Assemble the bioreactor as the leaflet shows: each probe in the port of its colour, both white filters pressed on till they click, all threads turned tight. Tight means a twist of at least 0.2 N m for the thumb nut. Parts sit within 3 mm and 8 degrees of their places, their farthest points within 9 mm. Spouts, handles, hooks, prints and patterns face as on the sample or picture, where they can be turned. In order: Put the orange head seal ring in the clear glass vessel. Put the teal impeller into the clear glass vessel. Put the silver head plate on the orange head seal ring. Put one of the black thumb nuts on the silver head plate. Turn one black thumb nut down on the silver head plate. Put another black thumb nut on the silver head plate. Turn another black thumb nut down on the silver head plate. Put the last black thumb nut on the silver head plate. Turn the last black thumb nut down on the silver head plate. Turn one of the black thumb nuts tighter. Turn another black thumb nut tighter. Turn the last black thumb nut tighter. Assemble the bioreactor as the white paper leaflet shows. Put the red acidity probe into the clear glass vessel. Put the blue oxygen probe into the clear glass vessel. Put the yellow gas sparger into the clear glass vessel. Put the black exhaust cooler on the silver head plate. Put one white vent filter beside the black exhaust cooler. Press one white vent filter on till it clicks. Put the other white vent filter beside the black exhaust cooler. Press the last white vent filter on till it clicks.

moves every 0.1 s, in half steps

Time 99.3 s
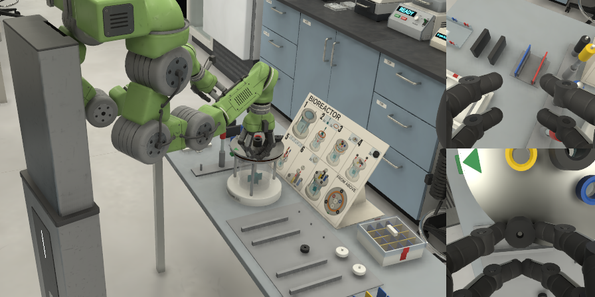C529 R526710619499600499597501523020t519482647i518518646m482507642r482495642e478659561 L495695693543575550576500435032t518524647i518476647m482475647r482524647e407675624

R481498500500622500500e491504495
R482498504500620500500e494502498
R483498507500616500500e494500500
R487498506500594500500e496496501
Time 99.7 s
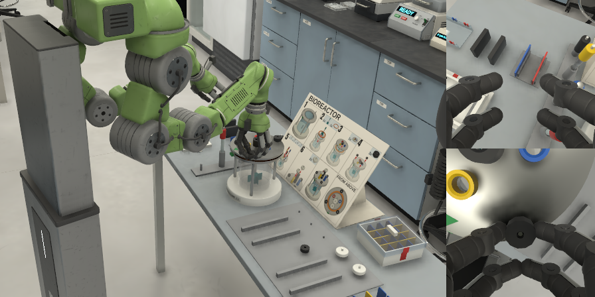C529 R523710620499600500580500441020t519482647i518518646m482507642r482495642e476659560 L495695693543576550576500435032t518524647i518476647m482475647r482524647e407675624

R492498506500566500500e497494501
R495498502500536500500
hold
hold
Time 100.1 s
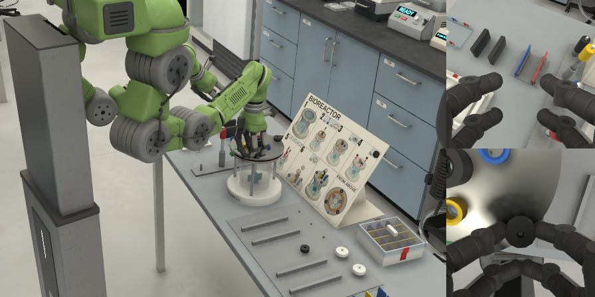C529 R522710621499600500558501418020t519482647i518518646m482507642r482495642e476658560 L495695693543575550576500435032t518524647i518476647m482475647r482524647e407674624

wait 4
R499498497
Ri500481492
hold
hold
Rt500508498i500490497m500497499r500503499
Rt500499500i500499500m500499500r500501500
Ri500501500m500501500r500499500
Rt500499500i500501500m500502500r500498500
Rt500499500i500502500m500502500r500498500
Rt500498500i500503500m500503500r500497500
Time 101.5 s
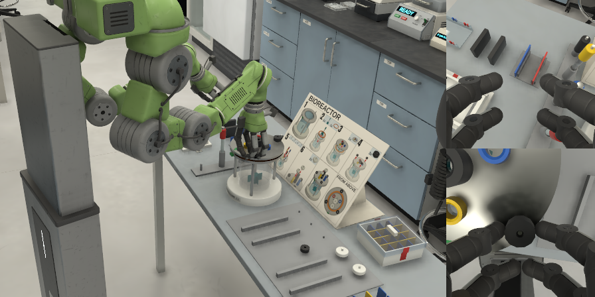C529 R522710621499600500558501419026t519479647i518521647m482509643r482492643e476658560 L495695693543575550576500435032t518524647i518476647m482475647r482524647e407674624

Rt500493499i500507499m500512502r500487502
Ri500505500m500514503r500485503
Rt500497500i500503500m500512503r500487503
Rm500508502r500492502
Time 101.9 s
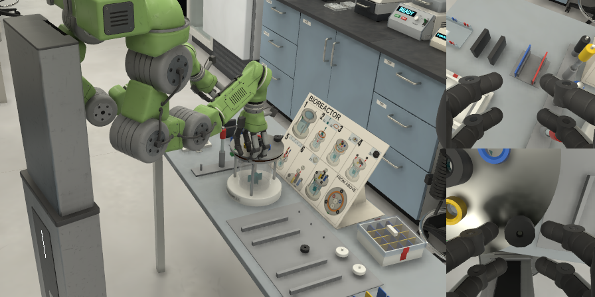C529 R522710621499600500558501419037t519473647i518526647m482522646r482478646e476658560 L495695693543575550576500435032t518524647i518476647m482475647r482524647e407674624

hold
Rr500497501
R499490497
R499474497e501496503
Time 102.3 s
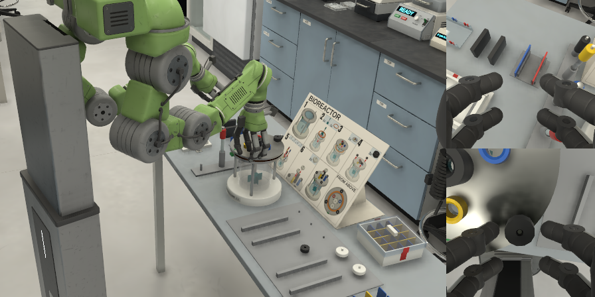C529 R522708621499600500558501419036t519474647i518526647m482525646r482474647e476658560 L495695693543575550576500435032t518524647i518476647m482475647r482524647e407674624

R510462491501486498500e507496504
R530458481501462498500e515496505
R554468466500434500500
R575486450500408500500
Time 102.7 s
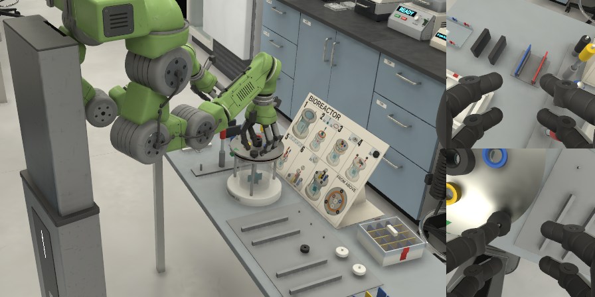C529 R530701616499600500583501444036t519474647i518526647m482525646r482474647e478657561 L495695693543575550576500435032t518524647i518476647m482475647r482524647e407675624

R582504439500392500500
R578516434500386500500
R565526427500386500500e522526484 Le500498500
R551536418501386498500
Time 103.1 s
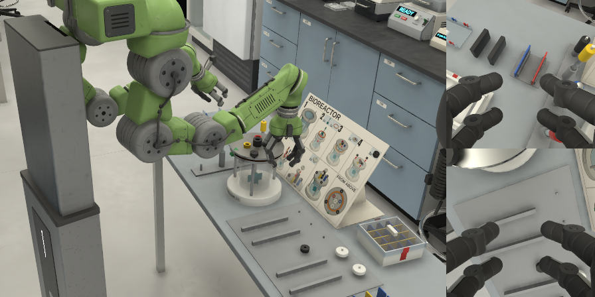C529 R546706601499600500598501522036t519474647i518526647m482525646r482474647e485662559 L495695693543575550576500435032t518524647i518476647m482475647r482524647e407675624

R540546414501384498500
R534550412501386498500
R534550412500386500500
R536552413498386499500
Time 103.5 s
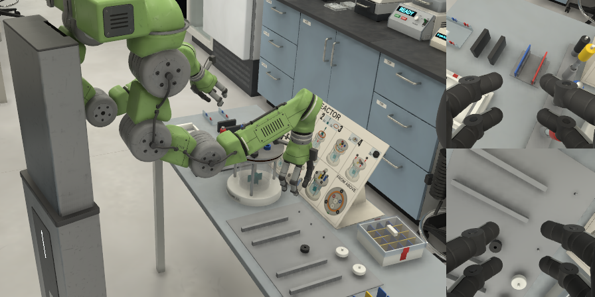C529 R554716583499600501550500587036t519474647i518526647m482525646r482474647e486672553 L495695693543575550576500435032t518524647i518476647m482475647r482524647e407675624

R536552413499386497500
R534552414501386498500
R529550423500400500500
R523550440498422499500
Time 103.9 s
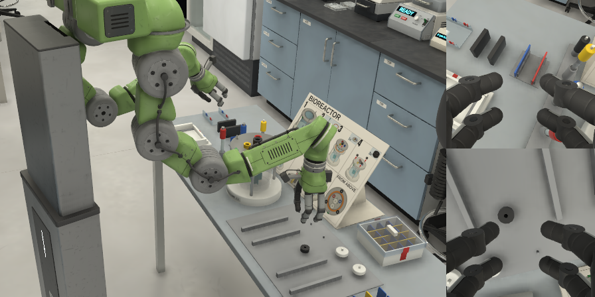C529 R561728566499600500477499597036t519474647i518526647m482525646r482474647e488680548 L495695693543575550576500435032t518524647i518476647m482475647r482524647e407675624

R513548462499448497500
R506540483499472497500
R500526494
hold
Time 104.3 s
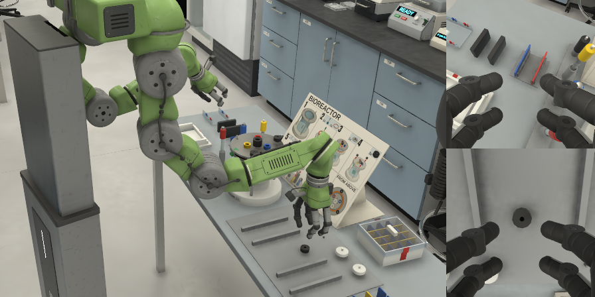C529 R563735562499600500460500591036t519474647i518526647m482525646r482474647e488684547 L495695693543575550576500435032t518524647i518476647m482475647r482524647e407675624

hold
hold
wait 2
R497500501
hold
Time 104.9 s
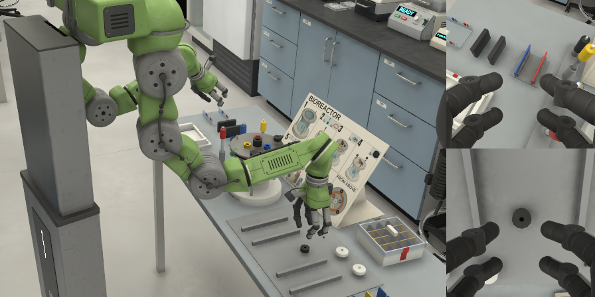C529 R562735562500600500460500592036t519474647i518526647m482525646r482474647e488684547 L495695693543575550576500435032t518524647i518476647m482475647r482524647e407675624

R497498501
hold
hold
R501514503
R507532504500498500500
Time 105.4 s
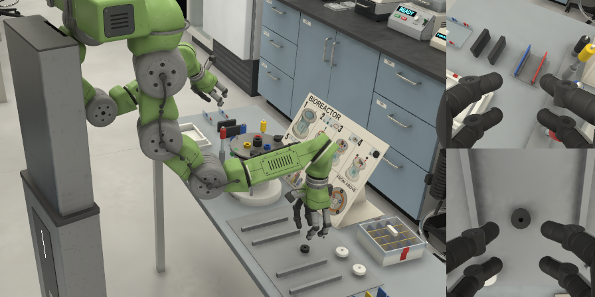C529 R563737563500600500460500591036t519474647i518526647m482525646r482474647e488684547 L495695693543575550576500435032t518524647i518476647m482475647r482524647e407675624

R509546505
R509550505
R507548504501500498500
R503542503
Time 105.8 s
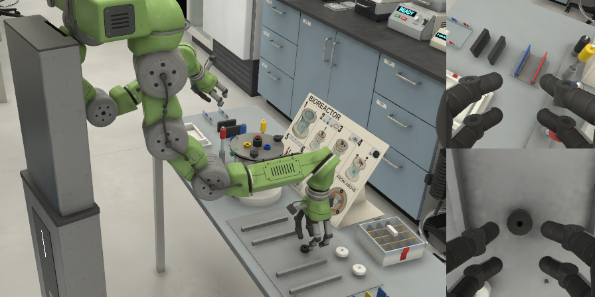C529 R565748564499600500459500591036t519474647i518526647m482525646r482474647e490685548 L495695693543575550576500435032t518524647i518476647m482475647r482524647e407675624

R500534500
R498528499
R498516499
hold
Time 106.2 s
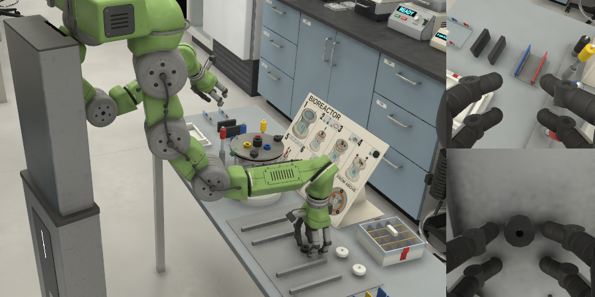C529 R565753564500600500459500591036t519474647i518526647m482525646r482474647e490686548 L495695693543575550576500435032t518524647i518476647m482475647r482524647e407675624

hold
hold
Rt500506500i500495500m500495501r500505500
Rm500491501
Rt500506500i500495500m500495500r500505500
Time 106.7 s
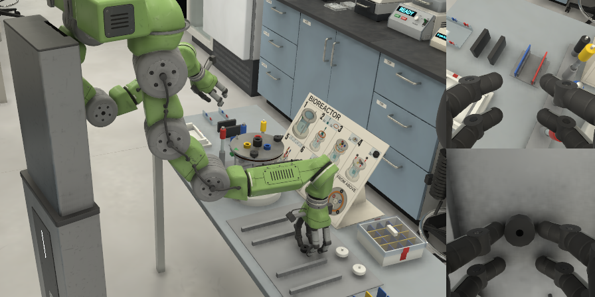C529 R565753564500600500459500591027t519479647i518522647m482520647r482478647e490686548 L495695693543575550576500435032t518524647i518476647m482475647r482524647e407675624

Rt500506500i500495500m500494500r500505500
Ri500495500r500505500
Rt500503499i500495499m500495499r500504499
Rt500508496i500487495m500489495r500510496
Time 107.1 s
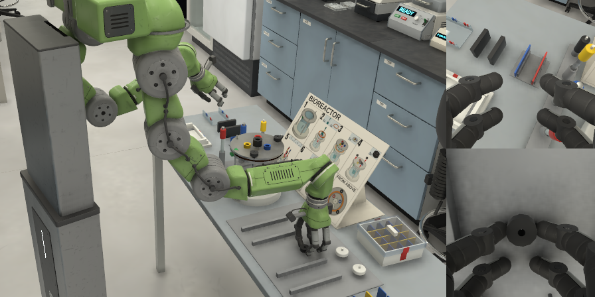C529 R565753564500600500459500591023t519481647i518521647m482515646r482483646e490686548 L495695693543575550576500435032t518524647i518476647m482475647r482524647e407675624

Rt500513494i500481492m500484492r500515493
R498490499i500480492m500486493r500514494
R497474501t500513495
R496456505500494500500m500494498
